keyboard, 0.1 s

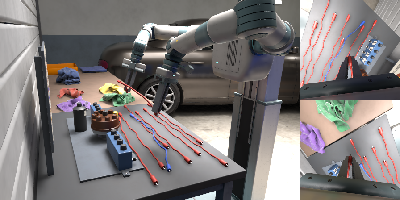R -126 338 1371, -27 95 -13, 94 24 -23, 14. L 32 312 930, -29 95 -11, -49 -25 -84, 14. Base. Camera 471, 1 28 96, 100 -2 0

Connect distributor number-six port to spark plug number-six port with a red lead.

R> a6 r3 s13 k3 e2 j1 x14 L> a14 r5 w6 i2 q2 j3 x14
